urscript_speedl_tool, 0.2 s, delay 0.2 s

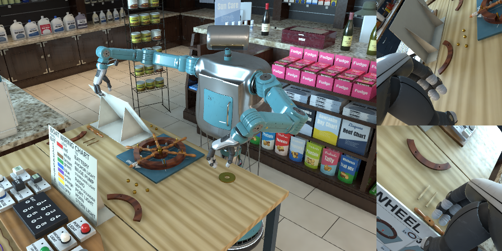R -491 716 1799, 25 93 26, -67 36 -65, 32, tips 15 24 125, 21 70 125, 4 70 125. L 107 727 1061, 0 100 0, 99 0 -16, 30, tips 15 -24 124, 21 -69 125, 4 -70 125. Base. Camera 991, -1 47 88, 100 3 0

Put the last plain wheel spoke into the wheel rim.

speedl(in_tool([0.001, -0.009, 0.047, 0.00, 0.00, 0.00]), a=5) # right
rq_move(172) # right
set_thumb([0.000, 0.000, 0.000]) # right
set_index([0.000, 0.000, 0.000]) # right
set_middle([0.000, 0.000, 0.000]) # right
speedl(in_tool([0.000, 0.000, 0.000, 0.00, 0.00, 0.00]), a=5) # left
rq_move(173) # left
set_thumb([0.000, 0.000, 0.000]) # left
set_index([0.000, 0.000, 0.000]) # left
set_middle([0.000, 0.000, 0.000]) # left
set_base([0.000, 0.000, 0.00])
